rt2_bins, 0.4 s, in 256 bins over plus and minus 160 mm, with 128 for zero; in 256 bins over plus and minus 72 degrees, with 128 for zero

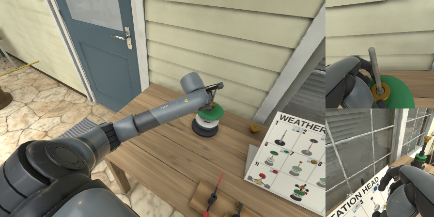R 595 -323 1082, 46 34 -82, 48 -87 -9, 25, tips 17 18 108, 26 74 109, 6 44 75, -13 40 67. L 672 171 916, 15 -45 -88, -90 -44 7, 15, tips 16 -24 107, 26 -68 109, 6 -43 68, -13 -40 60. Base. Head 36 44. Camera 117 48 1402, 58 42 -69, 58 -81 0

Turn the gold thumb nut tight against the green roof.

0 128 128 128 128 128 128 189 128 128 128 128 128 128 128 128 128 128 128 128 129 128 127 128 128 61 255 128 128 128 128 128 128 128 128 126 128 128 126 128 128 128 128 128
